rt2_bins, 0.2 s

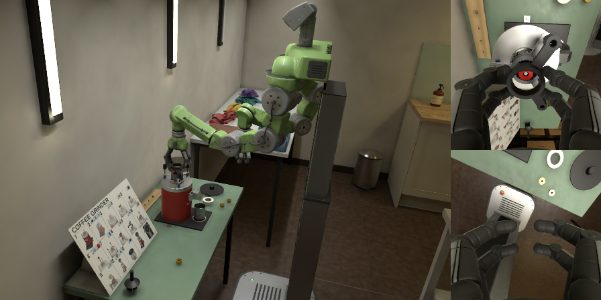R 259 -71 1019, 0 1 -100, 42 -91 0, 20, tips 19 -18 131, 18 18 130, -18 18 130, -18 -18 130. L 544 62 1005, 0 4 -100, -100 -1 0, 42, tips 18 29 146, 18 -29 146, -18 -28 146, -18 28 147. Base. Camera -53 1595 1811, 21 -89 -40, -96 -26 7

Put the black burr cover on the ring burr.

0 128 128 128 128 128 128 214 128 128 128 128 128 128 128 128 128 128 128 128 128 128 120 128 128 128 179 128 128 128 128 128 128 128 128 128 128 128 128 128 128 128
